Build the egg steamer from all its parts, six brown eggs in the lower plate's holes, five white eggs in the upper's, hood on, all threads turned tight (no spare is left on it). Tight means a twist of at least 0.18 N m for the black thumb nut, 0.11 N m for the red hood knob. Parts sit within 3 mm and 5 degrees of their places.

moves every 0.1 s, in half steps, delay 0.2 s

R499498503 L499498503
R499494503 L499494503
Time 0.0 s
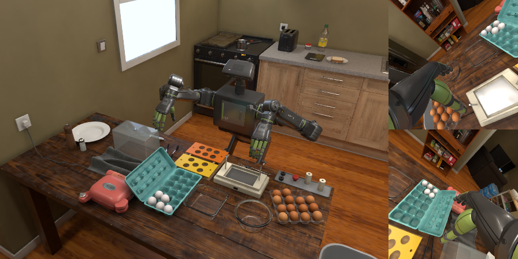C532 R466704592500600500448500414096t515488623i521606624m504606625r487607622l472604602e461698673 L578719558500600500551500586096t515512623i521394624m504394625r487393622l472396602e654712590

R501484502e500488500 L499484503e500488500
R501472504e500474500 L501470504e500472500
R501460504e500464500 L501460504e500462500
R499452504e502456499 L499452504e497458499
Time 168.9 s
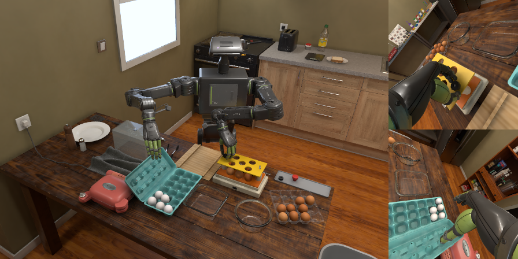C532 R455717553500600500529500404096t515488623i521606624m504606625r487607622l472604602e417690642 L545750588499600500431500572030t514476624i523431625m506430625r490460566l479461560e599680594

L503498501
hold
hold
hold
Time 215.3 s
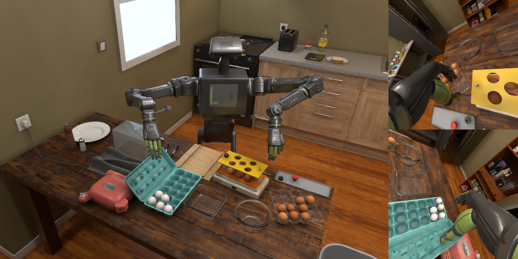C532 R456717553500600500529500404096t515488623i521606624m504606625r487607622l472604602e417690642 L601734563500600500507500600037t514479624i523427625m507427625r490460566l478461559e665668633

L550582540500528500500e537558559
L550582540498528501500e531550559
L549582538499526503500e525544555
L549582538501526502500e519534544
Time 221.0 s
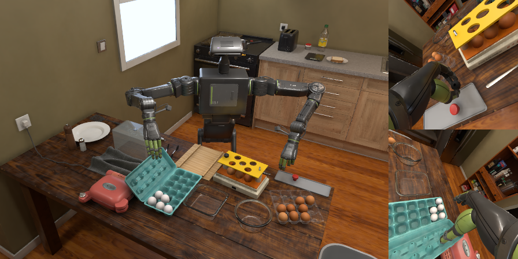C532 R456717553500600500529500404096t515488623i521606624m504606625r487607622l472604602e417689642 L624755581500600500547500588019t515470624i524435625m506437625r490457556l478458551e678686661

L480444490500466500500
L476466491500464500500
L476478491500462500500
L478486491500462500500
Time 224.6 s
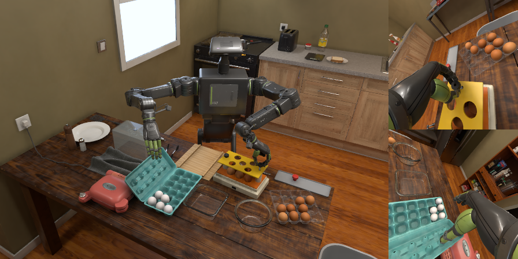C532 R456717553500600500529500404096t515488623i521606624m504606625r487607622l472604602e417690642 L588745563500600500400500500019t516470624i524435625m507437625r490457556l478458551e622670599

hold
hold
L503498503
hold
L503498503
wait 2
L501500502497498499500
L496502501497498497500
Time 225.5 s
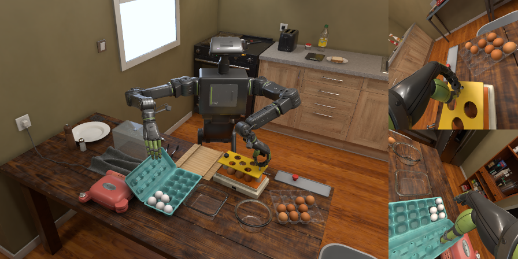C532 R456717553500600500529500404096t515488623i521606624m504606625r487607622l472604602e417690642 L588745563500600500400500500019t516470624i524435625m507437625r490457556l478458551e622670599

L499504503
L501504502
hold
L503502503
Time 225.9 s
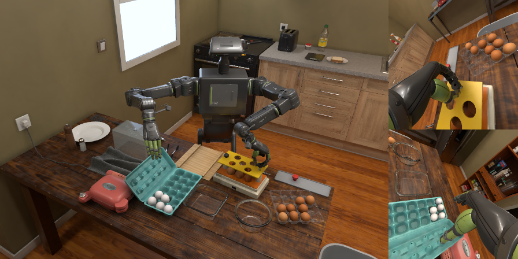C532 R456717553500600500529500404096t515488623i521606624m504606625r487607622l472604602e417690642 L587745563502600499400502499019t516470624i524435625m507437625r490457556l478458551e621670599

L503502503m499504499
L501502504
L501502502
hold
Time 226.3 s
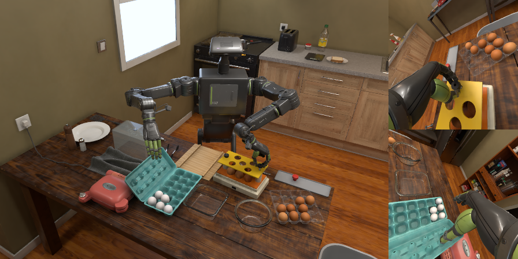C532 R456717553500600500529500404096t515488623i521606624m504606625r487607622l472604602e417690642 L587746563502600499400502499019t515470624i524435625m506436625r490457556l478458551e621671599

hold
hold
L503502503
L503508503
L503510503
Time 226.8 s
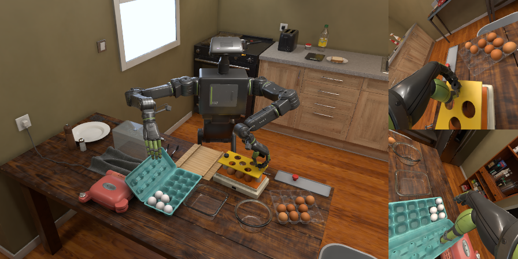C532 R456717553500600500529500404096t515488623i521606624m504606625r487607622l472604602e417690642 L587747563502600499400502499019t515470624i524435626m506436625r490457556l478458551e621671599

L503508501
L503506503
L503504503500504500500
L503500503500522500500
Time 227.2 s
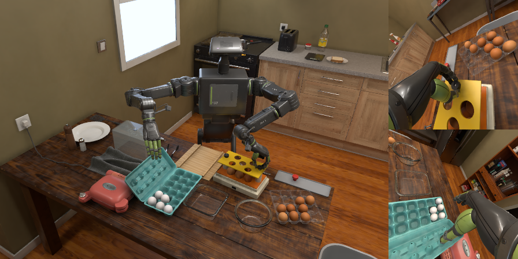C532 R456717553500600500529500404096t515488623i521606624m504606625r487607622l472604602e417690642 L587749563502600499400502500019t515470624i524436625m506437625r490457556l478458551e621672598

L503500503500544500500
L505502502501568502500
L505502502501586502500e548476522
L505502502500596500500
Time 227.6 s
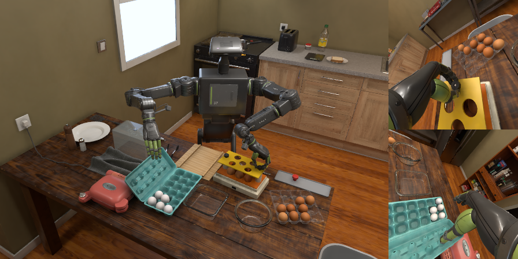C532 R456717553500600500529500404096t515488623i521606624m504606625r487607622l472604602e417690642 L587749563501600499405502530019t516471624i524436625m506437625r490457556l478458551e625670600

L505502502500598500500e565480535
L505502502501598502500
L503502503501598502500e590516551
L503504503501598502500e592534557
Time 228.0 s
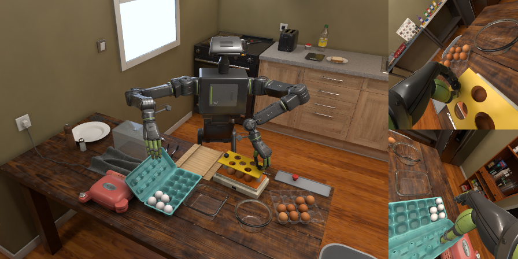C532 R456717553500600500529500404096t515488623i521606624m504606625r487607622l472604602e417689642 L588749563500600498447502585019t516471624i524436625m506438625r490457556l478458551e639666608

L503504503500598500500e582534559
L504504505500596500500
L504504505503592501500
L502504506503574501500e517482524
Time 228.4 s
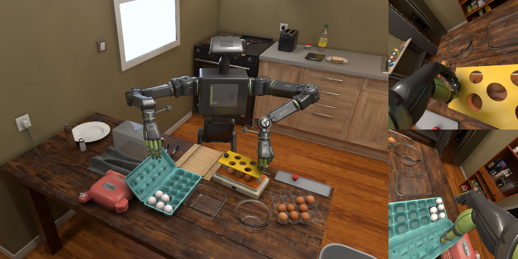C532 R456717553500600500529500404096t515488623i521606624m504606625r487607622l472604602e417690642 L588749562500600498516502599019t516470624i524435625m506437625r490457556l478458551e656671619

L501504504501556502500
L502504506501546502500
L502504506500544500500
L501504504502544499500e499506496
